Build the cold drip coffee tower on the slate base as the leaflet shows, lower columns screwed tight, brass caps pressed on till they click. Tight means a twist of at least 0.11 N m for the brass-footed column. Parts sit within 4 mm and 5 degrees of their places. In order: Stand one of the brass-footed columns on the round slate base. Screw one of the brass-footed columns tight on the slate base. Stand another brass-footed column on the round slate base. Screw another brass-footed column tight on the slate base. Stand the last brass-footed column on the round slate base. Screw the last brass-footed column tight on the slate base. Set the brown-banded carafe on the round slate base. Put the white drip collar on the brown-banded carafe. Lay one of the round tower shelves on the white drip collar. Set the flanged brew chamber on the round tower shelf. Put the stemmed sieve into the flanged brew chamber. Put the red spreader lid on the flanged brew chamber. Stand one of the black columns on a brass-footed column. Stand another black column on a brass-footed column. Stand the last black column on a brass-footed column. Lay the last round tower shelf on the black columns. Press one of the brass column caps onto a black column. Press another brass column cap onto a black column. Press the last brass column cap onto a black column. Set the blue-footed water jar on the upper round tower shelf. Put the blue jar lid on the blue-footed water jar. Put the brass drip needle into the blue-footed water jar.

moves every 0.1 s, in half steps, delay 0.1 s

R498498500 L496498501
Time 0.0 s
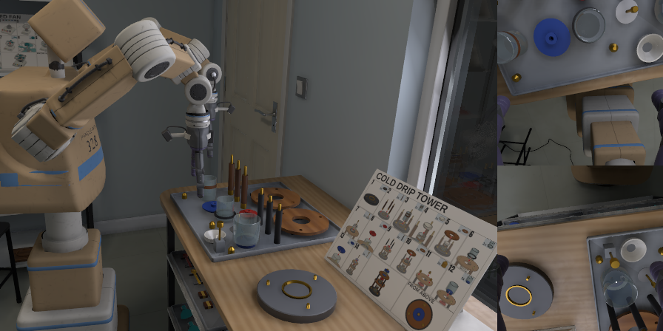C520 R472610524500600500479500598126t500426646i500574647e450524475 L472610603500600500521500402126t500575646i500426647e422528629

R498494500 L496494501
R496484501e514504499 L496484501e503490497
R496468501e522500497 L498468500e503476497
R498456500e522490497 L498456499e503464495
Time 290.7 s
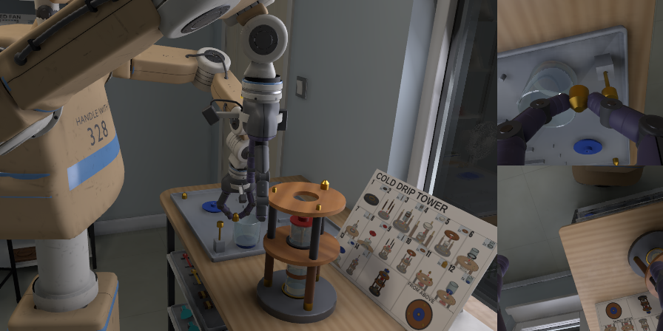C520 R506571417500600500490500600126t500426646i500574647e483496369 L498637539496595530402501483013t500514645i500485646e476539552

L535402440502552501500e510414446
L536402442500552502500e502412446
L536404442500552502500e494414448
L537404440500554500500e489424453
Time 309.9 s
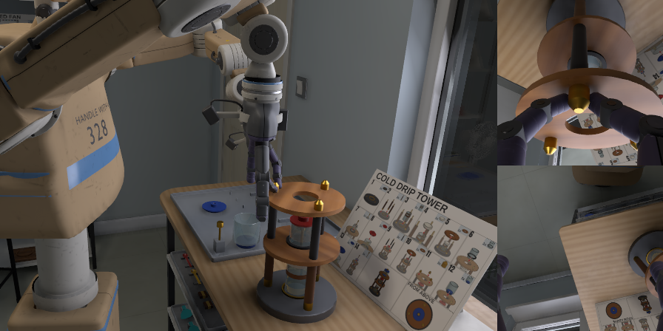C520 R507571416500600500490500600126t500426646i500574647e483496369 L521600499538591481539503592012t500514645i500485646e472521559

hold
hold
Lt500479489i500532482
Lt500491496i500515494
Lt500501500i500499500
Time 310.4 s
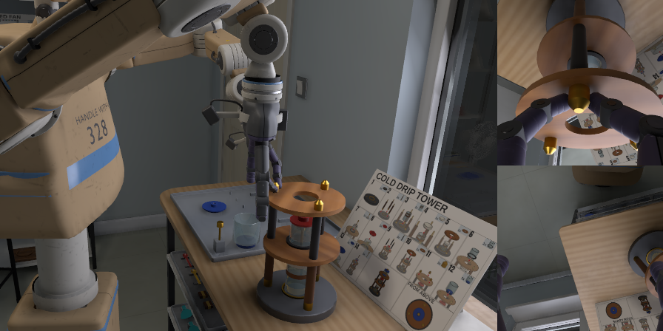C520 R507571416500600500490500600126t500426646i500574647e483496369 L521600499538591481539503592012t500514645i500485646e472521559

Lt500503500i500498500
Lt500503500i500497500
hold
L498496499
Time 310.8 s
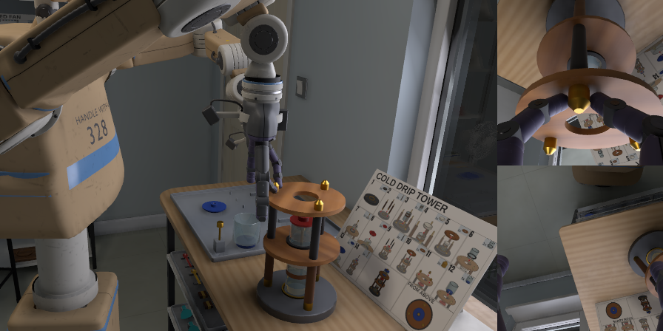C520 R507571416500600500490500600126t500426646i500574647e483496369 L521601499538591481539503592019t500517645i500482646e472522559

L494486499
L489474498502500500500t500499501i500502500
L490472500t500498501i500504500
L494476499
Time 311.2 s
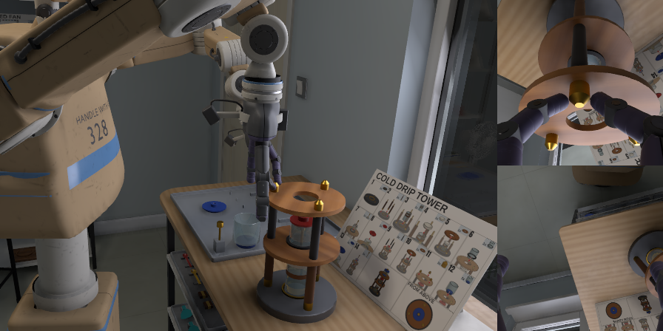C520 R507571416500600500490500600126t500426646i500574647e483496369 L520598499538591482539502592018t500517645i500482646e471520559

Lt500496501i500504501
L498496499t500499500i500502500
Lt500491497i500513495
Lt500497499i500504499
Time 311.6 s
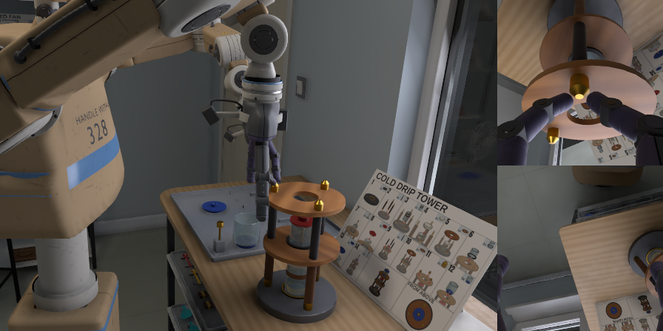C520 R507571416500600500490500600126t500426646i500574647e483496369 L520596499538591482539502592011t500514646i500486646e471518559

Lt500492497i500511496
Lt500503502i500495503
Lt500504502i500494503
hold
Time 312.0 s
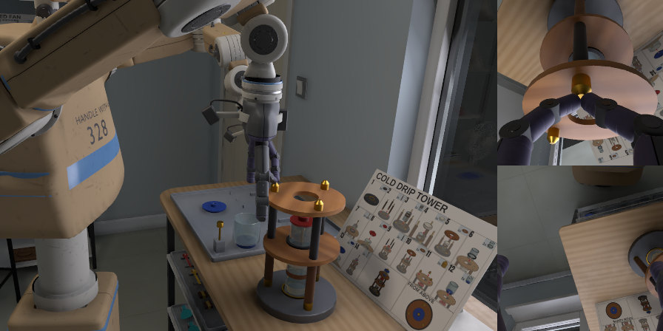C520 R506571416500600500490500600126t500426646i500574647e483496369 L520596499538591482539502592004t500511645i500490646e471518559

Li500497501
hold
L496502499
L498506499
L498508499
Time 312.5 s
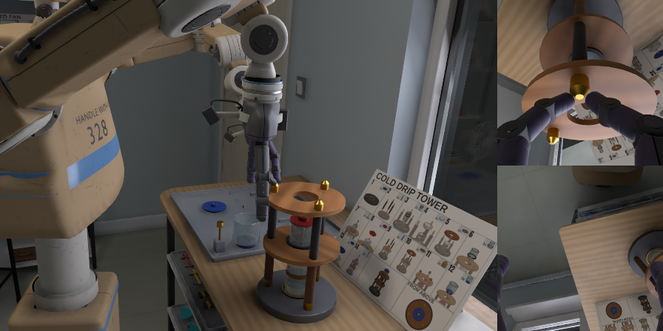C520 R507571416500600500490500600126t500426646i500574647e483496369 L520596499538591482539502592009t500513646i500487647e471519559

L498506499
L496508499
L496510501
L496512501i500501500
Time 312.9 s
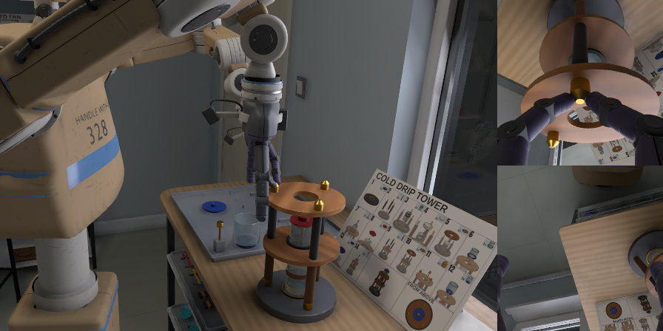C520 R506571416500600500490500600126t500426646i500574647e483496369 L520598499538591482539502592010t500513646i500487647e471520559

L498514500500500502500i500502499
L496516501i500503499
L496516501t500497499i500504499
Lt500495498i500506498
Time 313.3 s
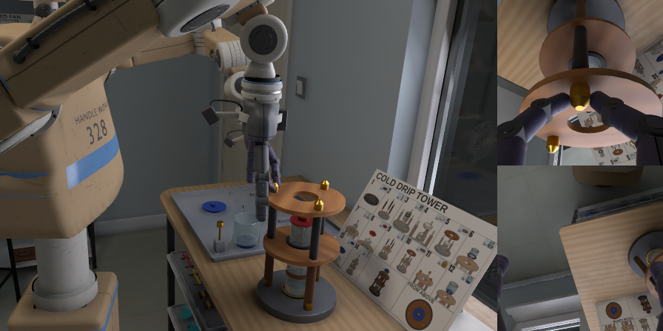C520 R507571416500600500490500600126t500426646i500574647e483496369 L520600499537591482539502592015t500516647i500484647e472521559

Lt500492497i500512496
Lt500489496i500517493
Lt500487495i500520491
L498500499t500490496i500515494
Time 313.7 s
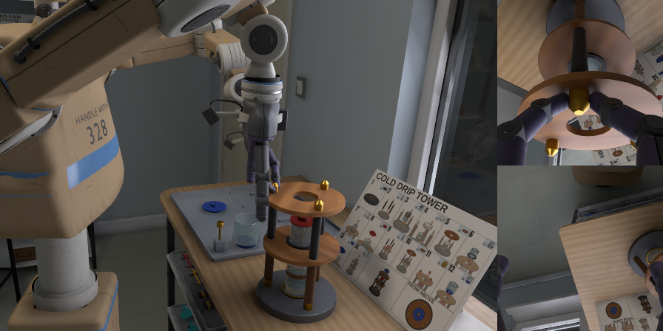C520 R506571416500600500490500600126t500426646i500574647e483496369 L520600499538591482539502592014t500515646i500484647e472521559

L498486499t500497499i500505499
L496472499t500501500i500498500
L496472501t500504500i500496500
L498486500t500505500i500495500
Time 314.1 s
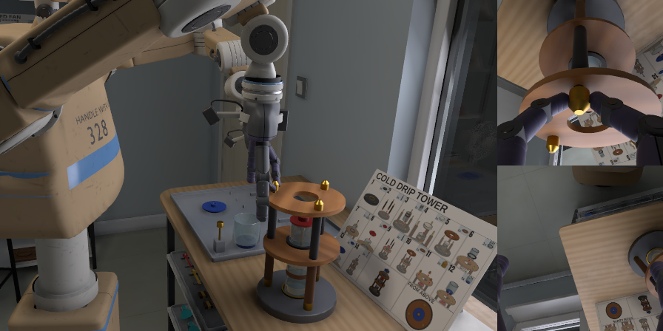C520 R507571416500600500490500600126t500426646i500574647e483496369 L520598499537591482539502592016t500516646i500483647e472520559

L498504499t500507500i500494500
L498514499t500504500i500496500
L498514499i500499500
Lt500494499i500507499
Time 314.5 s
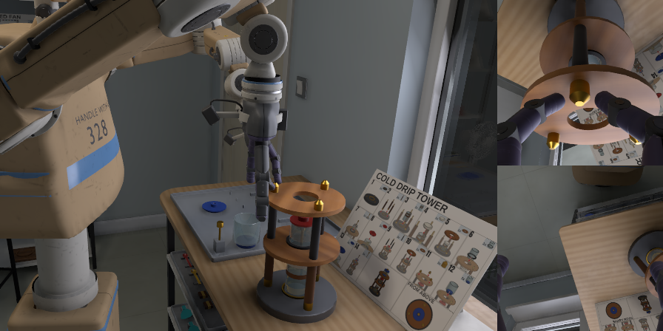C520 R507571416500600500490500600126t500426646i500574647e483496369 L520598499537591482539502592028t500522646i500478647e472520559

L496502501t500494500
L496500501t500495500
Lt500495500i500505500
Lt500495498i500507497
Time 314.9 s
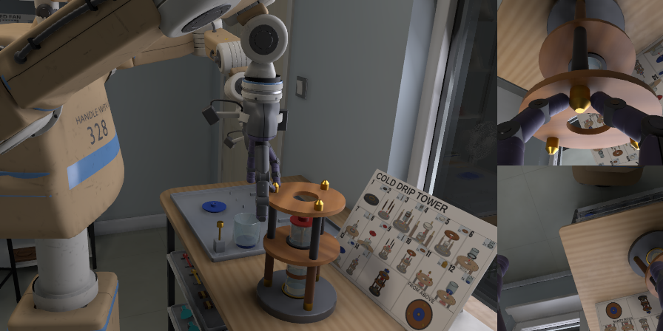C520 R507571416500600500490500600126t500426646i500574647e483496369 L520600499537591482539502592018t500517646i500483647e472521559

Lt500486493i500522490
Lt500477488i500534480
Lt500475486i500537478
L498494499t500475487
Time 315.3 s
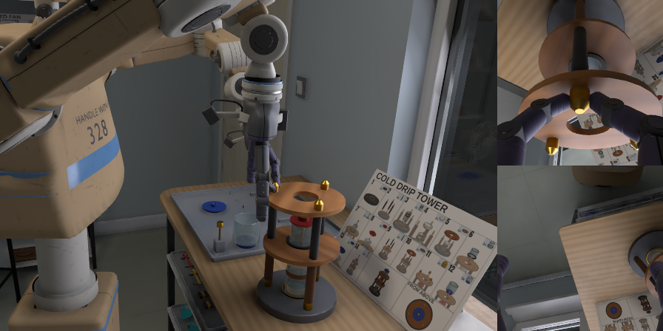C520 R507571416500600500490500600126t500426646i500574647e483496369 L520600499537591482539502592013t500515645i500485646e472521559

L498492499
hold
hold
hold
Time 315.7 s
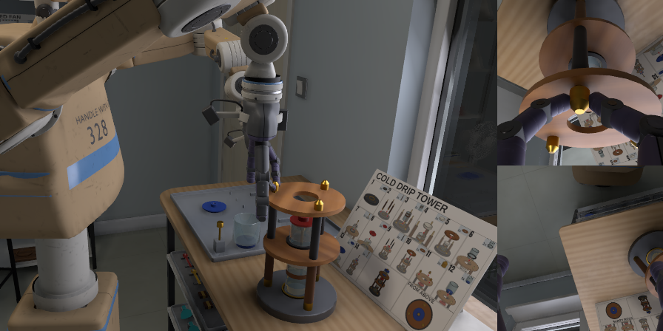C520 R507571416500600500490500600126t500426646i500574647e483496369 L520599499537591482539502592013t500514645i500485646e472521559

L496484501
L496474501
L496478499
L496490499498500500500
hold
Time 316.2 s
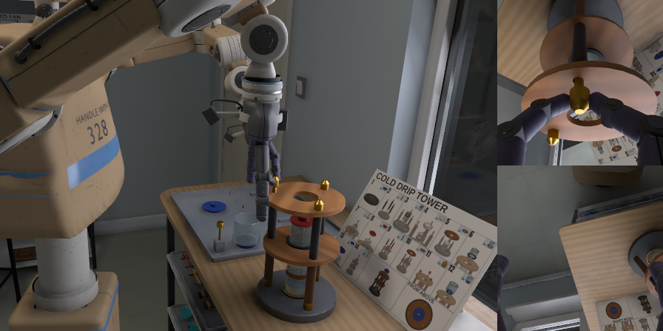C520 R507571416500600500490500600126t500426646i500574647e483496369 L519596499537591482539502592013t500514645i500485646e471519559

hold
hold
L498498499
L498502499
L498506499
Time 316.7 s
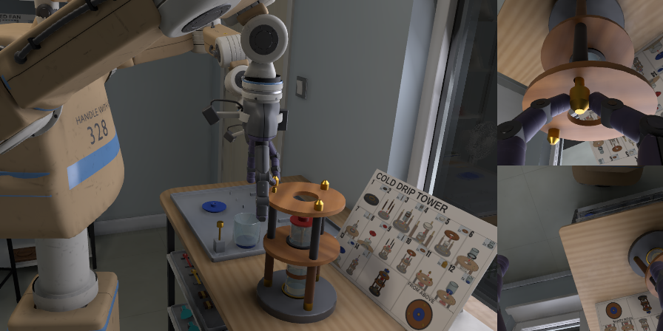C520 R507571416500600500490500600126t500426646i500574647e483496369 L519596499537591481539503592013t500514645i500485646e471519559

L498508499
L498508499
L498508499
L496510499502500500500
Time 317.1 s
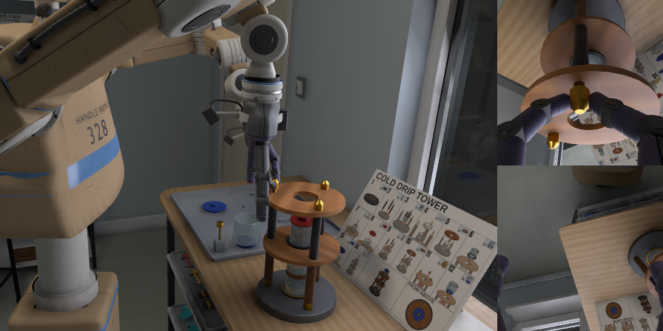C520 R507571416500600500490500600126t500426646i500574647e483496369 L520598499537591481539503592013t500514645i500485646e471521559

L496510501
L498510500
L498508500
L496512501e503504495
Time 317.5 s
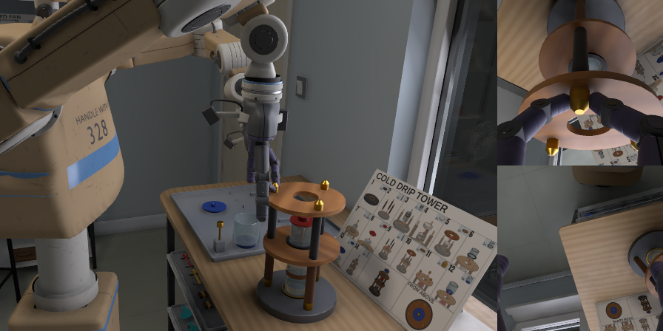C520 R507571416500600500490500600126t500426646i500574647e483496369 L520600499537591482539502592013t500514645i500485645e472522559

L496516501
L496518501
L496522501
L498498500500500500500
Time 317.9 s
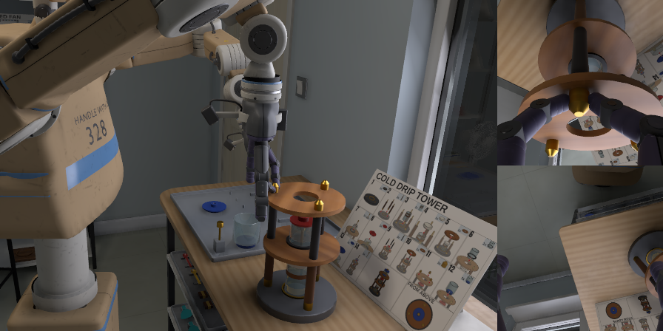C520 R506571416500600500490500600126t500426646i500574647e483496369 L520601499538591482539502592012t500514644i500485645e472522559

L498496500500500502500
L500498498
hold
hold
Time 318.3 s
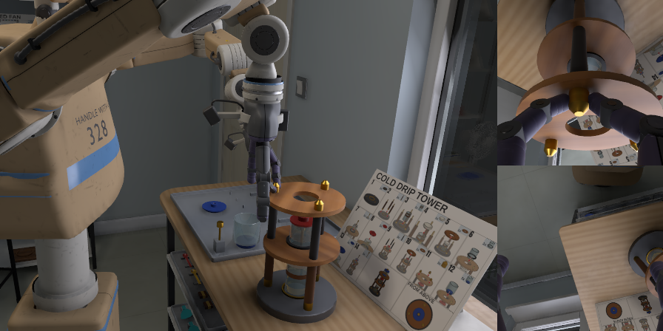C520 R507571416499600500490500600126t500426646i500574647e483496369 L520601499538591482539502592012t500514644i500485645e472522558

hold
Lt500482492i500527487
L496500501t500495498i500509497
Lt500501500i500499500
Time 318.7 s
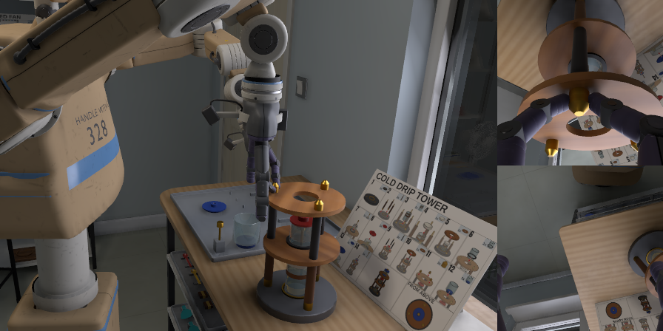C520 R507571416500600500490500600126t500426646i500574647e483496369 L520601499538591482539502592013t500514645i500485646e472522558

Lt500503500i500497500
L496500499500500502500
hold
L496496499
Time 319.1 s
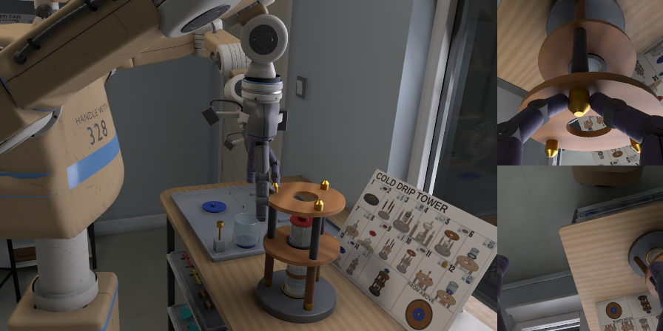C520 R507571416500600500490500600126t500426646i500574647e483496369 L520601499537591482539502592018t500516644i500482646e472522558

L498484499
L499472496t500504502i500503501
L500470498
L498478499i500504501
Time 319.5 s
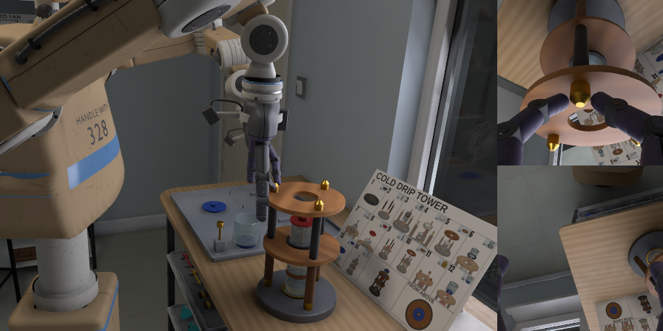C520 R507571416500600500490500600126t500426646i500574647e483496369 L520598499537591482539502592020t500519646i500483646e472520558

Lt500499500i500501500
Lt500487496i500517493
Lt500495500i500502500
Lt500497501
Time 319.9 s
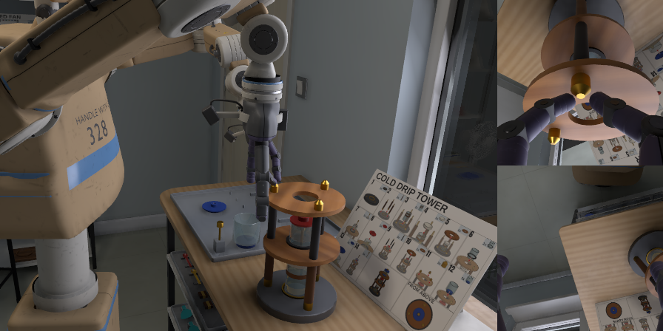C520 R507571416500600500490500600126t500426646i500574647e483496369 L520596499537591482539502592005t500513644i500492644e472519558

Lt500499500i500502500
Lt500499500i500497501
hold
L496502501t500501501
L496506501
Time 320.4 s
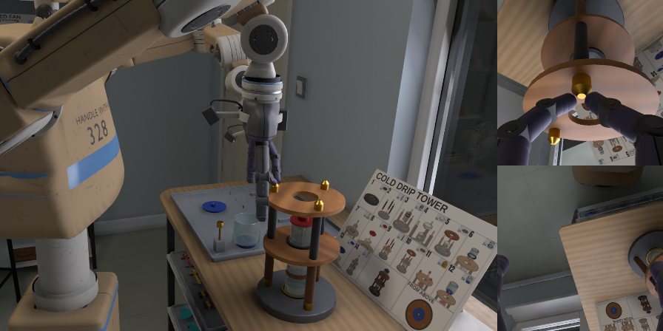C520 R507571416500600500490500600126t500426646i500574647e483496369 L520596499537591482539502592008t500513646i500488646e472519558

L496508501
L498506499
L498508499
L498510499
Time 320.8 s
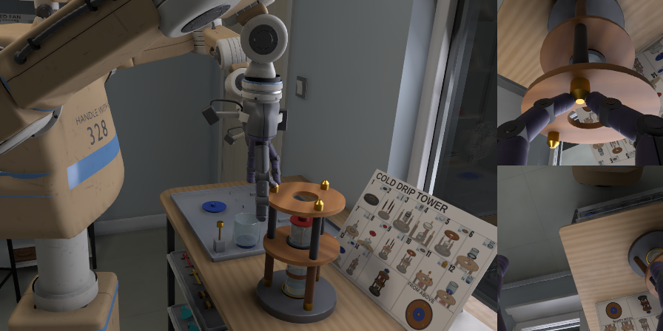C520 R506571416500600500490500600126t500426646i500574647e483496369 L520598499537591482539502592010t500513646i500487647e472520558

L496512501i500501500
L496514501t500499500
L496516501i500503500
L498510499t500496499i500505499
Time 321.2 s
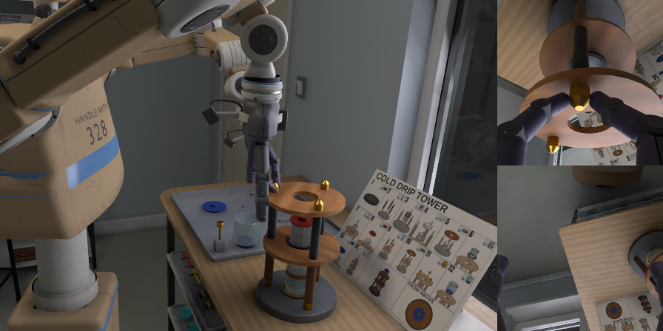C520 R507571416500600500490500600126t500426646i500574647e483496369 L520600499537591482539502592016t500516647i500484648e472521558

L496504499i500506499
Lt500496499i500507498
Lt500495499i500508498
hold
L498500499t500503499i500501498
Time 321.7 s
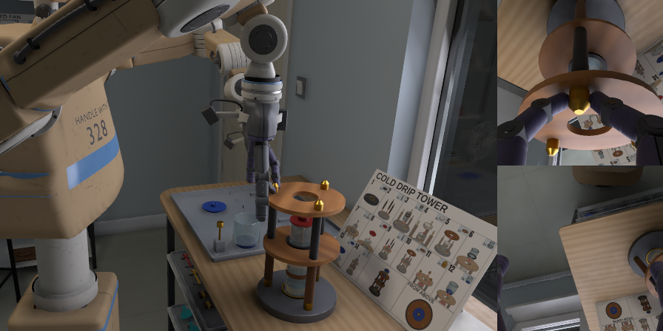C520 R506571416500600500490500600126t500426646i500574647e483496369 L520600499537591482539502592015t500515647i500484648e472522558

L496484499t500506498i500498497
L496472499t500507498i500496497
L498474499t500505499i500495498
L498488499t500502501i500496501
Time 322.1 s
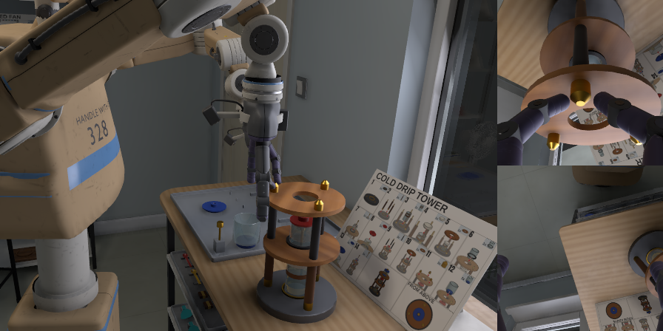C520 R507571416500600500490500600126t500426646i500574647e483496369 L520597499537591482539502592023t500521645i500482645e472520558

L498504499i500497502
L498514500
L498512500
L498506500t500493500i500507500
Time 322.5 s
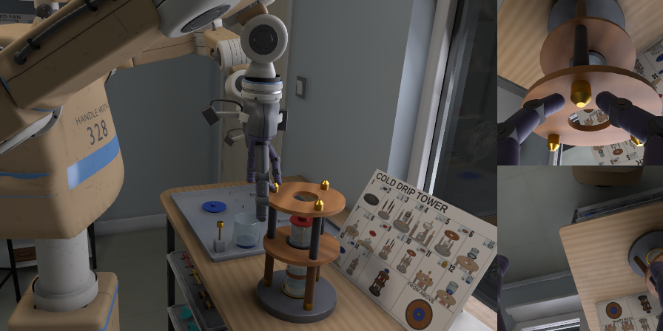C520 R507571416500600500490500600126t500426646i500574647e483496369 L520599499537591482539502592028t500523646i500478647e472521558

L496502499t500490500i500505500
Lt500495500i500505500
Lt500498500i500505500
Lt500494497i500511496
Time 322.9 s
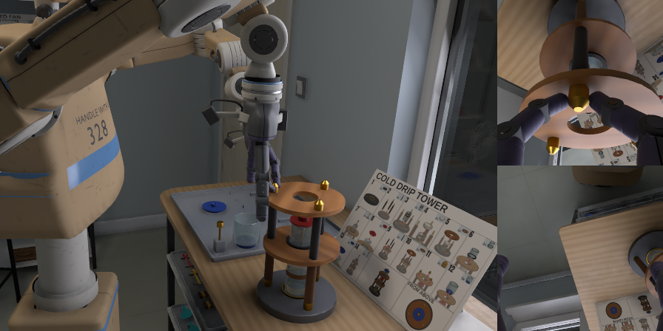C520 R507571416500600500490500600126t500426646i500574647e483496369 L520600499537591482539502592017t500516646i500482647e472521558

Lt500483492i500524488
Lt500474486i500535479
Lt500475487i500534480
L498494500t500474486i500535479
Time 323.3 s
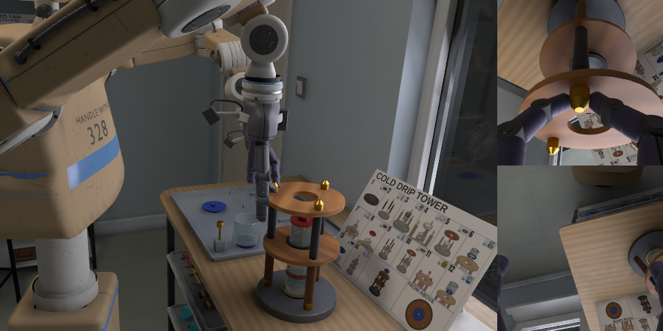C520 R507571416500600500490500600126t500426646i500574647e483496369 L520600499537591482539502592013t500514645i500485646e472521558

L498492500i500536478
Lt500474486
hold
hold
L496484499
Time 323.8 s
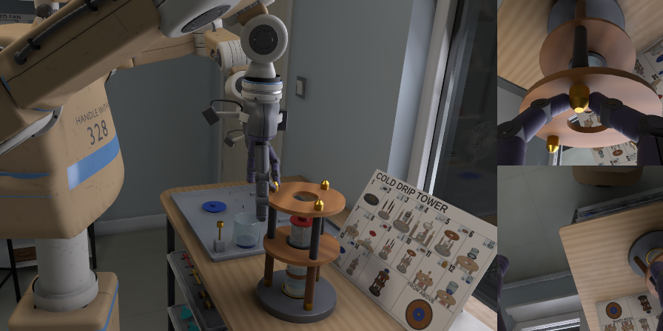C520 R507571416500600500490500600126t500426646i500574647e483496369 L520599499537591482539502592013t500514645i500485646e472521558

L496474499
L498478500498500500500
L498488500
hold
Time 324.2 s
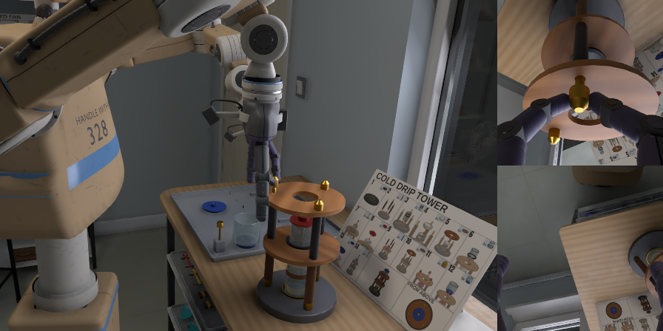C520 R506571416500600500490500600126t500426646i500574647e483496369 L520596499537591481539503592013t500514645i500485646e471519559

hold
hold
L498500500
L498502500
L498506500500500502500
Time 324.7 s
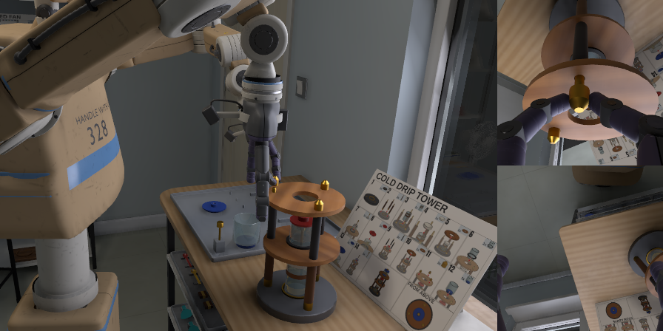C520 R507571416500600500490500600126t500426646i500574647e483496369 L520596499537591481539503592013t500514645i500485646e471519559

L496508499
L496510499
L498508499
L498508500
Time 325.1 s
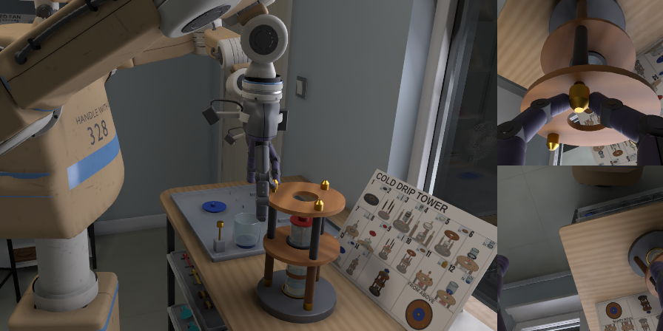C520 R507571416500600500490500600126t500426646i500574647e483496369 L520599499536592481539503592013t500514645i500485646e472521559

L498510499e503502495
L496510499
L496508501
L496512501
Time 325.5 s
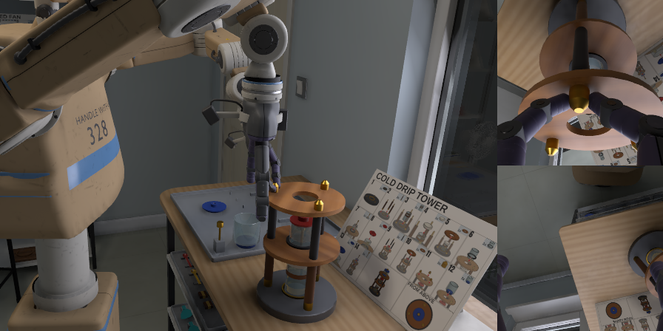C520 R506571416500600500490500600126t500426646i500574647e483496369 L520600499536591481539503592013t500514645i500485646e472521558

L496516501
L496520501
L496522501
L498498500500500500500
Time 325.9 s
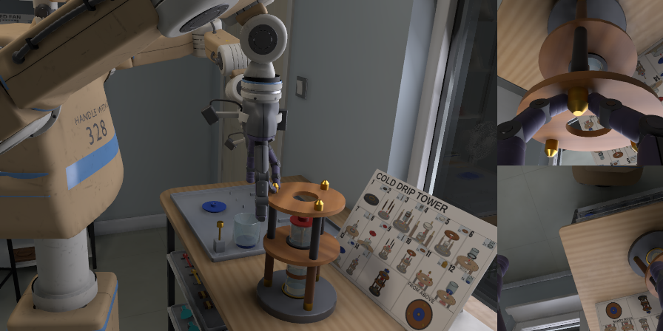C520 R506571416500600500490500600126t500426646i500574647e483496369 L520601499537591481539503592012t500512644i500484646e472522559

L496496499
L498498499
hold
hold
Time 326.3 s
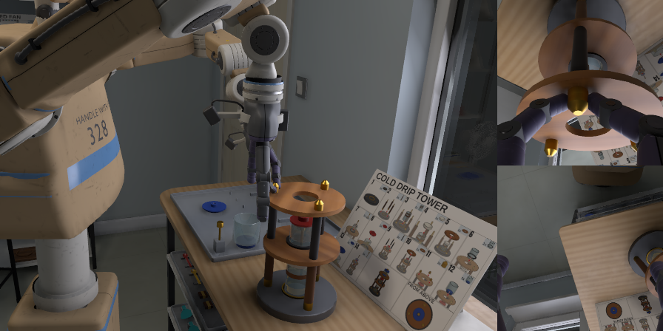C520 R507571416500600500490500600126t500426646i500574647e483496369 L520601499537591481539503592012t500513644i500484646e472522559

hold
L496498499500500502500t500482492i500528487
Lt500495498i500509497
Lt500501500i500499500
